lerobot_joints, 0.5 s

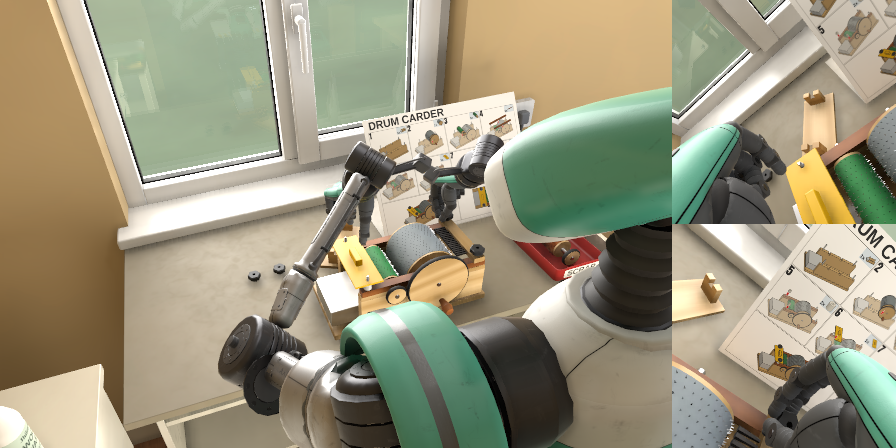R joints 73 40 -73 90 47 -68 51, 604 -152 983, 0 1 -100, 100 1 0, 7, tips 21 39 122, 22 55 124, 4 66 125, -10 43 56, -22 42 50. L joints 56 22 -45 102 26 -99 46, 542 72 1053, -1 3 -100, -100 -1 1, 35, tips 15 -12 124, 15 -81 125, 7 -43 74, -10 -41 66, -21 -39 60. Torso joints 320. Base. Camera -215 332 1655, 77 -22 -59, -31 -95 -5
{"right_j1.pos": 72.9, "right_j2.pos": 40.4, "right_j3.pos": -73.1, "right_j4.pos": 90.0, "right_j5.pos": 47.1, "right_j6.pos": -68.1, "right_j7.pos": 50.9, "right_grip.pos": 7, "right_thumb_x.pos": 20.9, "right_thumb_y.pos": 38.6, "right_thumb_z.pos": 121.7, "right_index_x.pos": 22.2, "right_index_y.pos": 55.1, "right_index_z.pos": 123.8, "right_middle_x.pos": 4.1, "right_middle_y.pos": 66.0, "right_middle_z.pos": 125.3, "right_ring_x.pos": -9.9, "right_ring_y.pos": 43.0, "right_ring_z.pos": 55.7, "right_little_x.pos": -21.7, "right_little_y.pos": 42.3, "right_little_z.pos": 50.4, "left_j1.pos": 56.5, "left_j2.pos": 21.7, "left_j3.pos": -44.7, "left_j4.pos": 102.1, "left_j5.pos": 26.4, "left_j6.pos": -99.5, "left_j7.pos": 45.9, "left_grip.pos": 36, "left_thumb_x.pos": 14.8, "left_thumb_y.pos": -12.1, "left_thumb_z.pos": 124.2, "left_index_x.pos": 14.6, "left_index_y.pos": -80.7, "left_index_z.pos": 125.2, "left_middle_x.pos": 6.7, "left_middle_y.pos": -43.1, "left_middle_z.pos": 74.3, "left_ring_x.pos": -9.9, "left_ring_y.pos": -40.5, "left_ring_z.pos": 66.2, "left_little_x.pos": -21.0, "left_little_y.pos": -38.7, "left_little_z.pos": 59.7, "t1.pos": 319.6, "forward.pos": 0.0, "left.pos": 0.0, "turn_left.pos": 0.0}

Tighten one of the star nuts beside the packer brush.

{"right_j1.pos": 73.3, "right_j2.pos": 39.3, "right_j3.pos": -73.2, "right_j4.pos": 88.4, "right_j5.pos": 46.9, "right_j6.pos": -68.6, "right_j7.pos": 50.7, "right_grip.pos": 6, "right_thumb_x.pos": 15.5, "right_thumb_y.pos": 32.9, "right_thumb_z.pos": 122.6, "right_index_x.pos": 23.2, "right_index_y.pos": 64.6, "right_index_z.pos": 124.5, "right_middle_x.pos": 6.3, "right_middle_y.pos": 65.0, "right_middle_z.pos": 124.4, "right_ring_x.pos": -9.9, "right_ring_y.pos": 41.1, "right_ring_z.pos": 61.7, "right_little_x.pos": -20.8, "right_little_y.pos": 40.0, "right_little_z.pos": 55.6, "left_j1.pos": 56.4, "left_j2.pos": 21.7, "left_j3.pos": -44.7, "left_j4.pos": 102.2, "left_j5.pos": 26.4, "left_j6.pos": -99.5, "left_j7.pos": 45.9, "left_grip.pos": 37, "left_thumb_x.pos": 14.9, "left_thumb_y.pos": -12.5, "left_thumb_z.pos": 124.3, "left_index_x.pos": 14.7, "left_index_y.pos": -80.2, "left_index_z.pos": 125.3, "left_middle_x.pos": 6.7, "left_middle_y.pos": -43.1, "left_middle_z.pos": 74.4, "left_ring_x.pos": -10.0, "left_ring_y.pos": -40.7, "left_ring_z.pos": 65.5, "left_little_x.pos": -20.7, "left_little_y.pos": -38.6, "left_little_z.pos": 59.7, "t1.pos": 319.7, "forward.pos": 0.3, "left.pos": 0.2, "turn_left.pos": 0.0}
